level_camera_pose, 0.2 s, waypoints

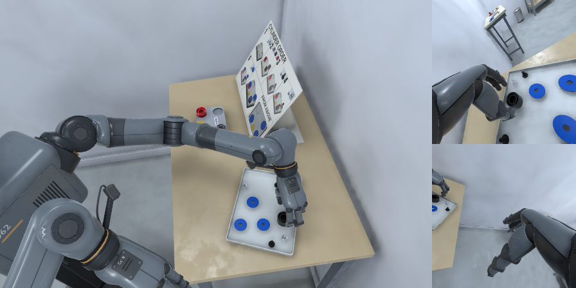R -166 606 160, 0 100 0, 89 0 -45, 96, tips 17 -13 122, 29 106 123, 6 107 125, -18 107 121. L 133 851 409, 0 100 0, -32 0 95, 56, tips 17 -11 124, 27 -83 125, 6 -83 125, -13 -40 67. Base. Camera 915, -7 78 62, 100 9 0
R459651290500600500589500455096t500500500i500500500m500500500r500500500 L533713352500600500468500595056t500500500i500500500m500500500r500500500 B500500500

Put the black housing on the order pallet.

R459652290 L532718351500600500468500595056r500500499
